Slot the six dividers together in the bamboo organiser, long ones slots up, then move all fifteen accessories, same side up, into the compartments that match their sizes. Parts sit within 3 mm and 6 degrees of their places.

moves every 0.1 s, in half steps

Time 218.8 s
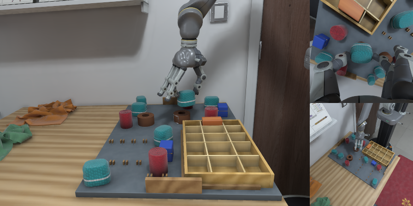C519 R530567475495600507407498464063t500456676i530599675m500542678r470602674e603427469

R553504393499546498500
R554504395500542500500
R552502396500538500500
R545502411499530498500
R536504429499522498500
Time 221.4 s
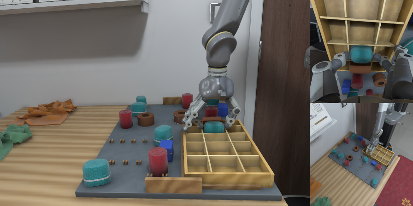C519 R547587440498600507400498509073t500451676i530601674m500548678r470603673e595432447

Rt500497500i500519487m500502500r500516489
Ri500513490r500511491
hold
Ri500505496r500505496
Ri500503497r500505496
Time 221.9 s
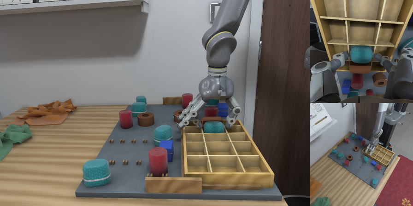C519 R547587440498600507400498509078t500449676i530619662m500549678r470619662e595432447

Ri500505496
Ri500505495r500505496
R500498500
R499484503
R497468509500498500500t500498500m500502500r500503497
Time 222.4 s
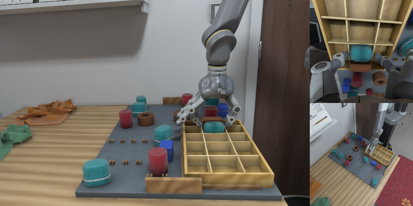C519 R547584440498600507400498508078t500449676i530624657m500549678r470622659e596431447

R486456529499490498500
R473454553498480497500
R459466577498466497500
R451482595497454495500
R448492601495448493500
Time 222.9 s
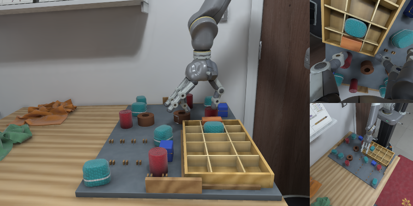C519 R537575459500600505403501477081t500447676i530624657m500551678r470622659e599429462

R449498603497446495500
R450504600495448496500
R451510595496452498500
R460526579499464498500
R470538555499478498500
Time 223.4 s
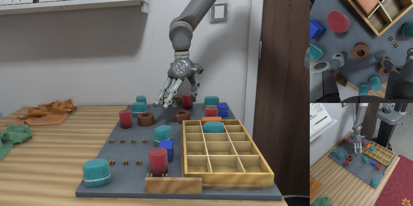C519 R525579484502600501421503439081t500447676i530624657m500551678r470622659e594439482

R483536529500490500500
R495526511501496502500
R501514502
R500504500
hold
hold
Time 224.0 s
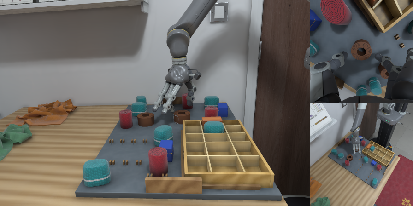C519 R523584487502600501423502436081t500447676i530624657m500551678r470622659e591444485

R500506500
R500516500
R500524500
R500528500
R500520500
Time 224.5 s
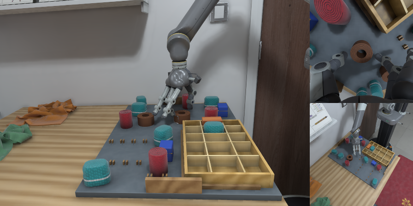C519 R523589487502600501423502436081t500447676i530624657m500551678r470622659e589447486

R500512500t500504500m500496500r500502498
Rt500512500m500488500
R502502499m500488500
Rt500504500i500499501m500495500
Rt500507499i500496504m500488498r500499500
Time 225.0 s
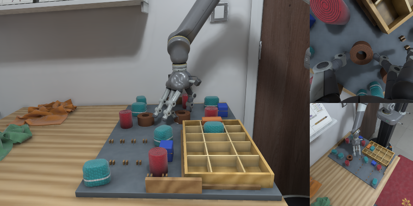C519 R523591487502600501423502436067t500454676i530624657m500544678r470621660e588448486

Rt500512498i500493506m500480496r500496503
Rt500513498i500492506m500479496r500493506
R500500500t500516497i500492506m500478495r500494504
Ri500492506r500496503
Ri500492505r500496503
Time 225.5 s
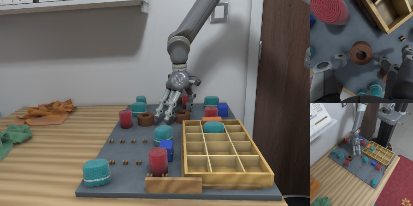C519 R523591487502600501423502436065t500455676i530614665m500543678r470611668e588448485

Ri500492505r500494504
R500498500i500492505r500497502
R500484500i500492505
R499466498i500492505r500499500
R501442494i500491504
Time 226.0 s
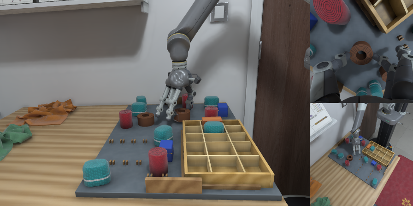C519 R523587487502600501423502436065t500455676i530602673m500543678r470607671e590446485

R505422487
R511424463i500495502r500495502
R516438438r500494503
R522458409r500494503
R527474391r500494503
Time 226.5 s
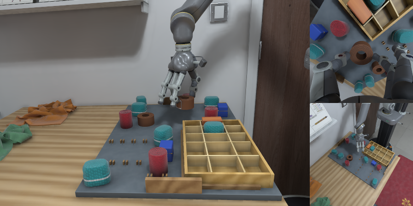C519 R527570473501600501423502436065t500455676i530595676m500543678r470600674e598433477

R531488386
R530496385
R531500384r500497501
R531500384
R531498384
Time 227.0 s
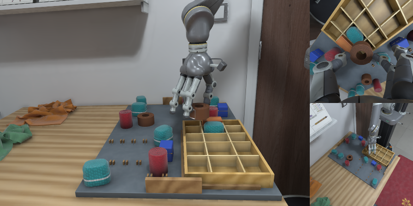C519 R535568440502600502423502436065t500455676i530594676m500543678r470594676e599429461

R531500386
R529502387
R529508395
R523522416
R515534441
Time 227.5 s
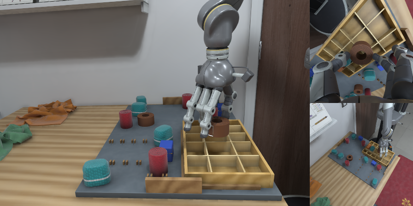C519 R543571411502600502423503436065t500455676i530594676m500543678r470594676e598429447

R507534468497500499500e479522488
R503526491e484516499
R502512499e491508501
Re498500501
hold
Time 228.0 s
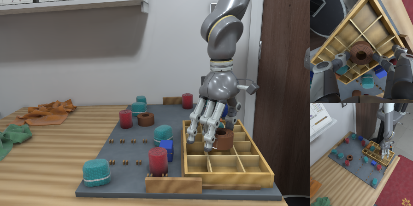C519 R544577406502600501423502436065t500455676i530594676m500543678r470594676e594433445

hold
R501510502
R502524503501500502500
R502536503
R501540502
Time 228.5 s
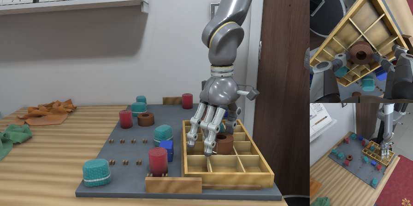C519 R544582407502600501423502436065t500455676i530594676m500543678r470594676e592435443

R500530500
R500518500t500511498m500483497
R500508500t500504500m500494500
Rt500499500m500501500
Rt500498500m500502500
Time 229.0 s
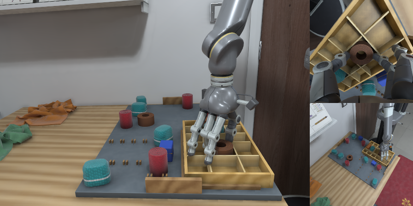C519 R544587407501600501423502436067t500454676i530594676m500544678r470594676e589438442

Rt500497500m500503500
Rt500496500i500509496m500504500r500509496
Ri500519490r500517491
Ri500520489r500517491
Ri500516489r500516490
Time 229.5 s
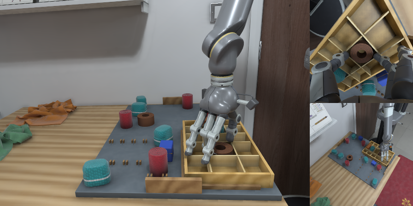C519 R544587407501600501423502436073t500451676i530611668m500547678r470608669e589438442

Rt500499500i500512491r500515489
Ri500509492r500512491
hold
Ri500502498r500503497
Ri500505496r500502498
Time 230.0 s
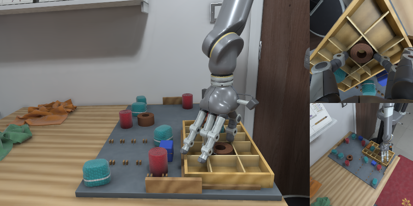C519 R544587407501600501423502436074t500450676i530620661m500547678r470622659e589438442

Ri500505496r500503497
Ri500504496r500504496
Ri500501499
R500498500i500501499r500504496
R498486501i500503497r500503497
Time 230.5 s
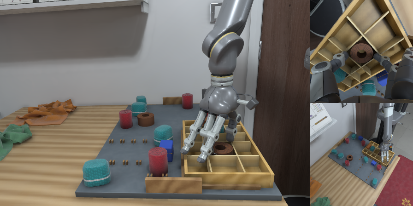C519 R544587407501600501423502436074t500450676i530622659m500547678r470621660e589438442

R493470505t500496500m500504500
R478458518
R458452531500498500500t500497500r500503497
R435462550498494501500
R417478562498492501500
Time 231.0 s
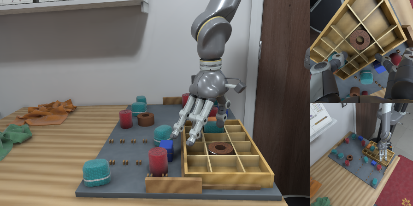C519 R535576414500600501424501434081t500447676i530622659m500551678r470620661e592435449

R408492568498490501500r500503497
R405498570497490502500
R408500568498490504500r500503497
R413504565498492504500r500503497
R430514553499494503500r500506494
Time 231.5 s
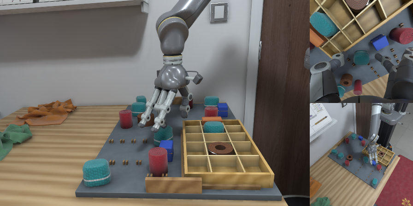C519 R510575433499600499431498428081t500447676i530622659m500551678r470618663e583445460

R448524541499496503500
R470524523
R487520509
R498512501
hold
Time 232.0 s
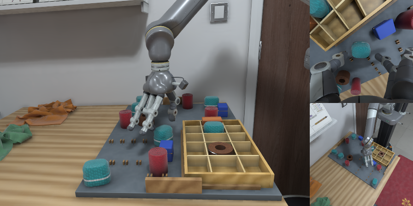C519 R502581439498600498432498426081t500447676i530622659m500551678r470619662e579452463

R500500500
hold
R500502500
R500508500500498500500
R500516500
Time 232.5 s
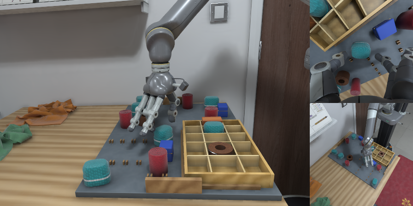C519 R502582439498600498433497426081t500447676i530622659m500551678r470619662e578453463

R500524500
R500528500
R500522500e492516506
R501514502t500504500i500503497m500496500
Rt500512500m500488500
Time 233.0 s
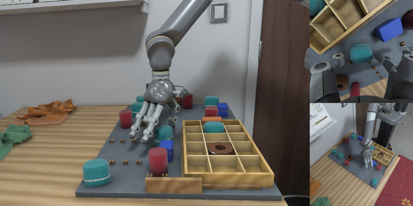C519 R502588439498600498433498426078t500448676i530622660m500550678r470619662e576457464

R502500499t500512500m500488500
Rt500504500i500502498m500495500r500505495
R500500500t500507499i500499500m500489498r500502498
Rt500512498i500496503m500481496r500498501
Rt500513498i500494505m500479496r500495504
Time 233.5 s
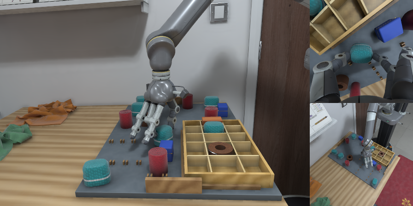C519 R502588439498600498433497426064t500455676i530615665m500542678r470615665e576457464

Rt500516497i500494504m500478495r500495504
Ri500496503r500497502
Ri500496502r500497502
Ri500495503
R500496500r500497502
R500482500i500494504r500497502
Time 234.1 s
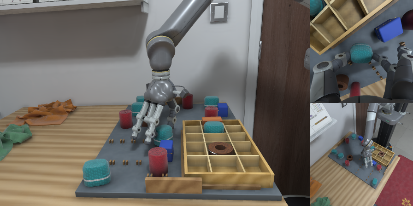C519 R502587439498600498433498426063t500455676i530607671m500542678r470608670e576457464

R502462499
R508436497500502500500
R520420494500508500500
R549428486502524499500i500501499
R572446477501540497500
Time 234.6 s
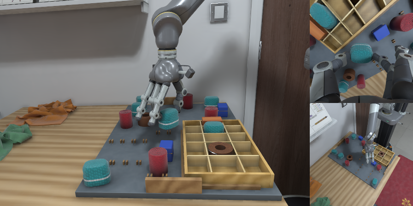C519 R509570437497600499424497435063t500455676i530603673m500542678r470606671e585444462

R587468471499554498500
R594488471500564500500i500498501
R596498470502568499500
R595502469501566497500
R586504473499556498500i500497501
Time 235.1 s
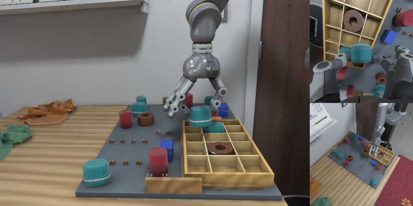C519 R533567429497600500401497486063t500455676i530602674m500542678r470606671e600428452

R572504477499544498500
R552504484499528498500
R532504490500514500500i500496501
R515502497
hold
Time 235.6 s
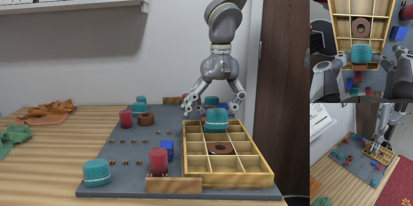C519 R545568425497600501401497510063t500455676i530596675m500542678r470606671e606423447

R500500500501500497500
hold
hold
R500512500
R502528499
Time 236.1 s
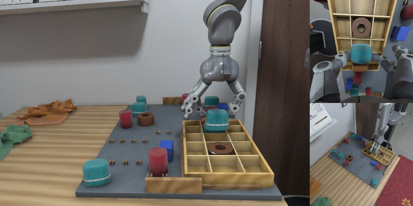C519 R546570425498600501401498510063t500455676i530595676m500542678r470606671e605424447

R502548499
R501560502
R501558502
R500550500498498501500
R500534500
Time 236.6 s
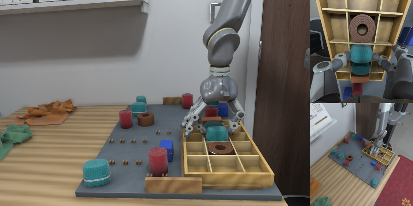C519 R546585425498600500400498509063t500455676i530595676m500542678r470606671e596432445

R501518502t500511498i500499501m500483497
R501508502t500504500i500500501m500494500
Rt500499500i500500499m500501500
Rt500498500i500500499m500502500
Rt500497500m500503500
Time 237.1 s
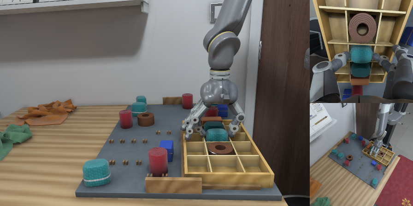C519 R546587425498600500400498509068t500453676i530595675m500544678r470606671e594433445

Rt500496500i500501500m500504500
Rt500494500i500515493m500505500r500509494
Rt500496500i500517491r500510493
Ri500520488
Ri500517488r500505496
Rr500505496
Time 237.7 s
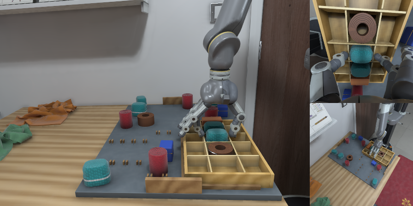C519 R546587425498600500400498509077t500449676i530614665m500549678r470615665e594433445

Ri500507494r500505496
Ri500504497r500505496
Rr500505495
Rr500505495
R500498500
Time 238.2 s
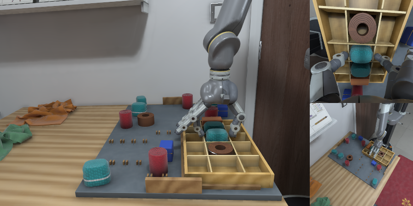C519 R546587425498600500400498509077t500448676i530625657m500549678r470620661e594433445

R497484499
R491468497500502500500t500504500m500496500
R470454492t500512500m500488500
R444450485500502500500t500512500m500488500
R413464475500504500500t500501500m500498500
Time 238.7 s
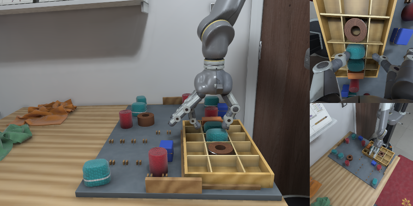C519 R539578423497600500401497511061t500456676i530625657m500540678r470620661e597430446

R391482468500504500500t500506499i500498501m500492499r500503497
R382494467500504500500t500501500i500500499m500498500r500505495e446556489
R386502469501504502500t500507499i500498502m500490498r500503497e445562487
R408516476499504503500t500502500i500502499m500500501r500506495
R430528480t500504500i500500501m500495500r500505495
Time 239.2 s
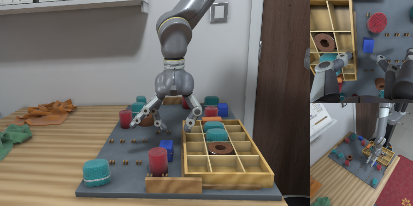C519 R511576416498600501401498515050t500460675i530624657m500534677r470618662e583446442

R459530490499502503500t500501501i500500499m500503501r500504497
R484524499r500503497
R498514501
hold
Ri500501500
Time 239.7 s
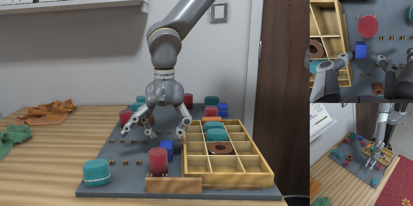C519 R503582414497600500401497516051t500462676i530624657m500536678r470624657e579452441

Ri500500501
R500500500i500500501
R500508500
R501516502
R501524502
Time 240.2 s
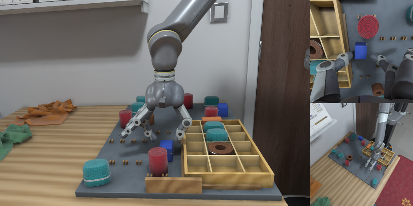C519 R503584414497600500401497516051t500462676i530624658m500536678r470624657e578453441

R500528500i500501499
R500522500501500502500
R500512500t500505500m500496500
Rt500513500m500488500
R500502500
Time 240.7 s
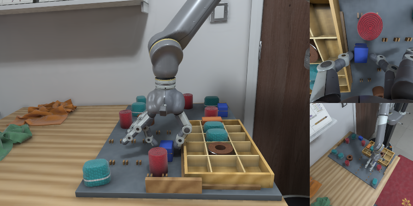C519 R503588414496600501401496516043t500466676i530623659m500532678r470624657e577456440

Rt500503499m500497499
Rt500504498i500499500m500493497r500496503
Rt500509496i500496504m500485494r500493506
Rt500512496i500492506m500481494r500492506
Rt500512496i500492506r500492506
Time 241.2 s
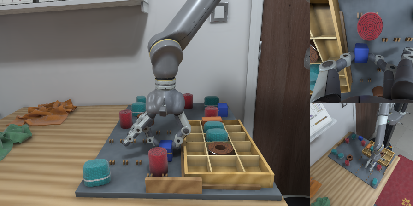C519 R503589414496600501401496516036t500470676i530618663m500529677r470619662e577456440

Rt500513496i500492506m500480494r500492506
Ri500492505r500492505
Ri500492505r500492505
R500496500i500494504r500492505
R500484500i500493504r500492505
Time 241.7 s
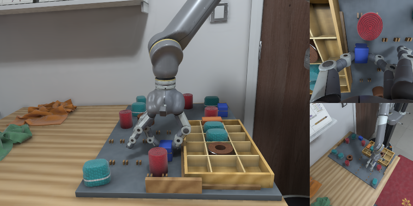C519 R503588414496600501401496516035t500470675i530606671m500528677r470607670e577456440

R501466502r500492504
R505442507500504500500i500497501r500491504
R509424513500510500500i500497501r500493504
R522428531500526500500i500497501
R532444551499542498500i500495502
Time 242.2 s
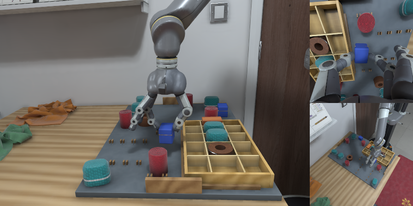C519 R505575416495600501403495522035t500470675i530600674m500528677r470597675e584444442

R536466560499556498500
R538482562502566499500
R539492560502570499500
R537496557500570500500
R535500558502570499500
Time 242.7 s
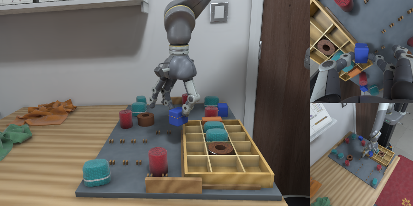C519 R517568434497600503437496578035t500470675i530596676m500528677r470595676e593434443

R535502558502570499500
R538502559502568499500
R538502562500564500500
R534504557500556500500
R531504549502544499500
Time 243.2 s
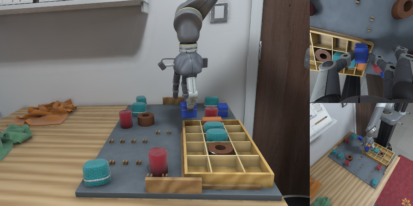C519 R527568450500600504496496600035t500470675i530596676m500528677r470595677e597430444

R521508534502526499500
R512512518502512499500
R506508508
hold
R500500500500500500500
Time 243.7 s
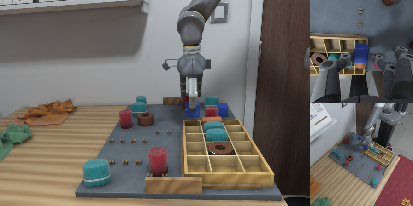C519 R530570455501600505509495599035t500470675i530596676m500528677r470595677e598430444

hold
R500502500
R500510500
R502522499497500499500
R502542499
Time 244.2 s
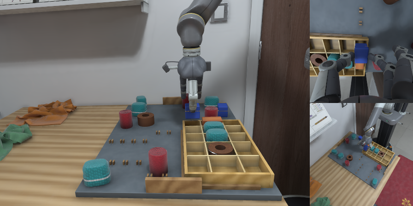C519 R530573455501600504509496599035t500470675i530596676m500528677r470595677e596431444

R501556502e471528510
R501554502500502500500
R500544500
R500530500
R500518500t500510497i500499500m500485496
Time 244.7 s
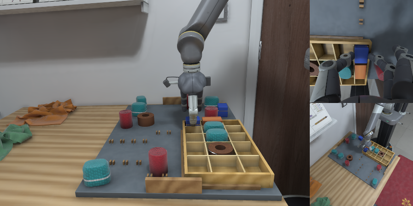C519 R531586455502600504510496599035t500470675i530596676m500528677r470595677e589438446

Rt500503499m500495499
R501502502t500499500i500501500m500501500
Rt500498500i500501500m500502500
R500500500t500497500m500503500
Rt500497500
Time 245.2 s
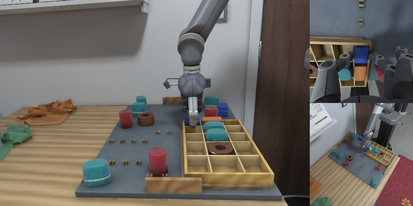C519 R531587455501600504510496599039t500468676i530596676m500530677r470595677e588439446

Rm500502500
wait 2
Rt500499500i500502499r500502499
Ri500515492r500515491
Rt500499500i500517490m500501500r500518490
Rt500499500i500516490r500519488
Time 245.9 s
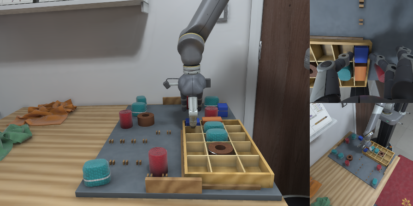C519 R531587455501600504510496599045t500465676i530607670m500533677r470606670e588439446

R500498500i500515489r500516488
R501484502i500512491r500512491
R506468505t500495500i500509493m500505500r500508493
R520454518t500491500m500509500
R535450534t500492500i500502498
